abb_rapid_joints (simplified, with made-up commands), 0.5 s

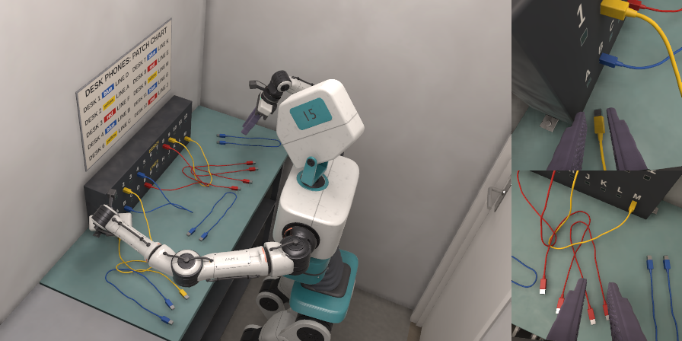R joints 90 82 -53 124 99 -101 31, 395 -348 215, 40 8 -91, 21 -98 0, 28. L joints 84 32 -78 49 110 -74 -50, 662 184 58, 18 -55 -82, -90 -43 8, 28. Torso joints 305. Camera -20 1265 1472, 16 -73 -66, -94 -31 12
T_ROB_R: MoveAbsJ [90.3,82.0,-52.5,123.7,98.9,-100.5,30.9], v10, fine, tool0;
T_ROB_R: g_MoveTo 27.9;
T_ROB_L: MoveAbsJ [83.9,32.2,-77.6,49.4,109.6,-73.7,-50.2], v10, fine, tool0;
T_ROB_L: g_MoveTo 28.0;
Set_torso [304.8];

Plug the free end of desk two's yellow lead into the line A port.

T_ROB_R: MoveAbsJ [90.4,81.8,-52.5,123.7,98.9,-100.7,31.1], v10, fine, tool0;
T_ROB_L: MoveAbsJ [86.2,14.4,-76.0,10.6,113.5,-88.6,-67.2], v400, fine, tool0;
